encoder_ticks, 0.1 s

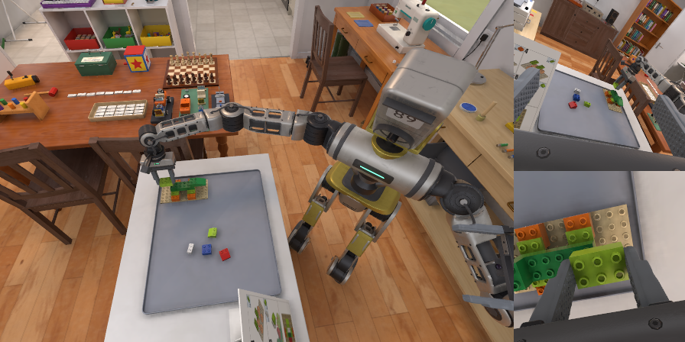R joints 90 67 -92 38 -79 87 -75, 451 -618 95, 12 13 -98, 72 -69 -1, 46. L joints 37 49 27 131 -68 78 20, 329 213 431, 50 -87 -7, -81 -49 32, 110. Torso joints 354. Base. Camera 676 -11 869, -49 -36 -79, -61 79 2
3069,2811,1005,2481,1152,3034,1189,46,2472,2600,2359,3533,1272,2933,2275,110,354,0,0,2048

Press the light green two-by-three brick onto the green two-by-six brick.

3049,2808,1005,2477,1158,3012,1191,37,2472,2600,2359,3533,1272,2933,2274,110,354,0,0,2048
